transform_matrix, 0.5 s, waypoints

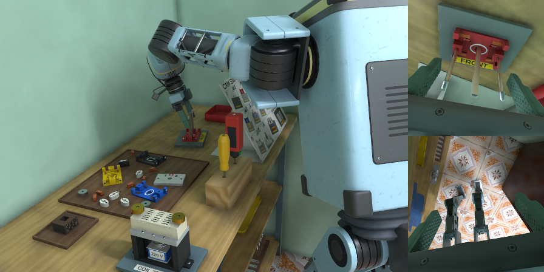R 330 -157 301, 0 0 -100, 0 -100 0, 110. L 562 383 88, -11 -32 -94, 95 -32 -1, 98. Base. Camera -723 545 572, 91 -15 -39, -18 -98 -4
right matrix: 1.000 0.000 0.004 0.330 0.000 -1.000 0.000 -0.157 0.004 0.000 -1.000 0.301; gripper: 0.110
left matrix: 0.301 0.947 -0.113 0.562 0.892 -0.322 -0.318 0.383 -0.337 -0.005 -0.941 0.088; gripper: 0.098
base: 0.000 0.000 0.000

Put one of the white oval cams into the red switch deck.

left matrix: 0.302 0.947 -0.112 0.551 0.892 -0.322 -0.317 0.393 -0.336 -0.004 -0.942 0.156; gripper: 0.087
